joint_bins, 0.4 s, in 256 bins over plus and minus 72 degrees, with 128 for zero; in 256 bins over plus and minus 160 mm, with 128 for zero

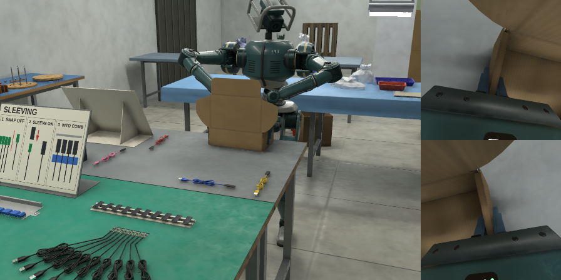R joints 98 27 -123 97 -115 55 86, 538 -128 836, 41 -2 -91, -5 -100 0, 11. L joints 87 32 -109 94 -118 60 70, 551 131 833, 40 -2 -92, -5 -100 0, 9. Torso joints 372. Base. Camera 2350 580 1436, -88 -36 -31, -37 93 -2

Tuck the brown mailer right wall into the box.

128 128 128 128 128 128 128 73 128 128 128 129 128 128 128 69 128 128 128 128
